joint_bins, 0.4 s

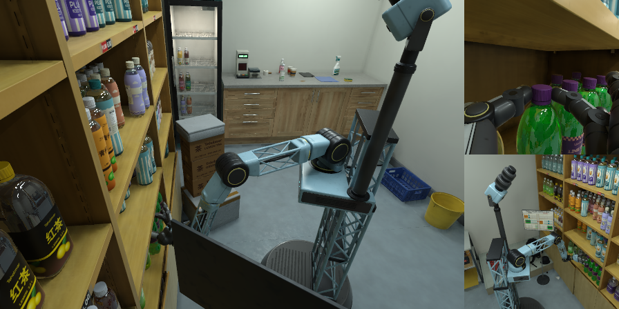R joints -36 88 2 73 52 -92 73, 871 329 863, 92 -32 21, -33 -94 0, 23, tips 0 -24 175, 30 98 175, 0 22 177, -30 95 176. Torso joints 609. Base. Camera 274 1145 1832, 19 -83 -52, -97 -24 3

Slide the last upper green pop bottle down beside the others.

128 130 128 126 128 128 128 40 128 108 136 128 128 128 128 158 142 128 128 128 128 128 128 128
